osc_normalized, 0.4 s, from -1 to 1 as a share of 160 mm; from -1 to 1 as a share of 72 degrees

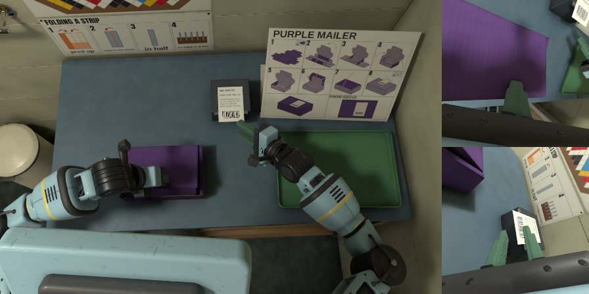R 638 -204 916, 67 63 -40, 50 2 87, 27. L 490 17 952, 17 -41 -89, -2 -91 42, 0. Base. Camera 257 -141 1945, 30 0 -95, -4 -100 -1

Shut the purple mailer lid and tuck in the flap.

[0.013, -0.006, -0.003, 0.008, -0.007, -0.007, 0.50, 0.000, 0.000, 0.000, 0.000, 0.000, 0.000, 1.00, 0.000, 0.000, 0.000]
